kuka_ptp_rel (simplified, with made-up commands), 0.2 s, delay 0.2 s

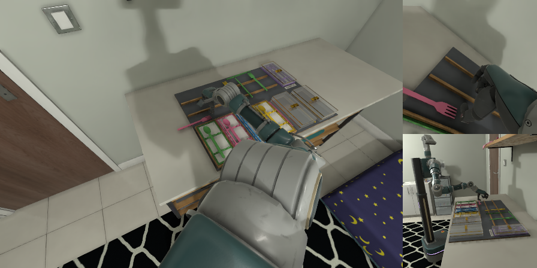R joints -24 42 33 100 34 -51 19, 400 -566 60, 15 -8 -99, 84 -51 17, 33, tips 16 13 114, 16 78 110, 6 43 74, -10 40 66, -22 39 59. Torso joints 741. Base. Head -56 55. Camera 91 -66 657, 32 -47 -82, -83 -56 0

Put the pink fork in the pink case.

PTP_REL {A1 2.40, A2 -1.66, A3 -3.56, A4 2.66, A5 -4.67, A6 -4.55, A7 4.32}
GRIP(10.9)
SET_thumb({thumb_x 0.5, thumb_y 5.7, thumb_z -0.6})
SET_index({index_x 0.4, index_y -4.0, index_z -0.1})
